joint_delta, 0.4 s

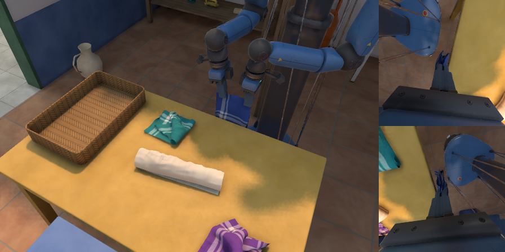R joints 6 -24 123 14 -100 -94, 283 -183 98, 0 24 -97, -100 -1 0, 3. L joints -56 1 103 0 -104 -34, 283 -80 99, 0 0 -100, 100 0 0, 3. Torso joints 763. Base. Camera 1102 100 810, -61 -32 -72, -48 88 2

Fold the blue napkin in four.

R505550455500494496498 L536531452505517470498 B500500500
